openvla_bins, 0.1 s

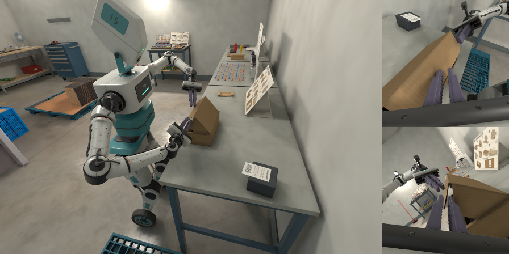R -15 -37 995, 29 -56 78, 70 68 22, 13. L 14 -143 1126, 4 93 -37, -96 -7 -29, 12. Base. Camera 699, -6 -82 -57

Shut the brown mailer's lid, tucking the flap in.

129 130 124 125 128 130 25 128 128 128 128 128 128 25 128 128 128
